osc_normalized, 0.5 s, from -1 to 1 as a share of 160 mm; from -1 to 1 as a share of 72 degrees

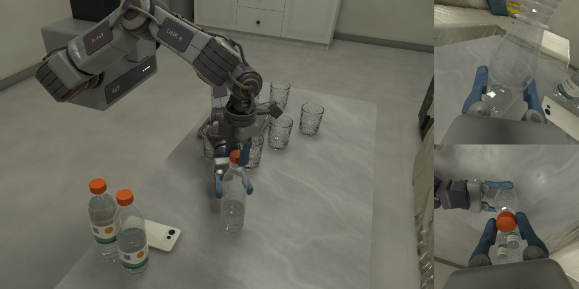R 472 -201 234, 0 0 -100, 85 -52 0, 30. L 472 -197 123, 54 -82 -21, -84 -55 -1, 60. Base. Camera 649 -804 701, -28 77 -58, 93 37 3

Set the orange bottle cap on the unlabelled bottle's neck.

[-0.001, -0.001, -0.035, 0.000, 0.000, 0.000, 1.00, 0.000, 0.000, 0.000, 0.000, 0.000, 0.000, -0.51, 0.000, 0.000, 0.000]
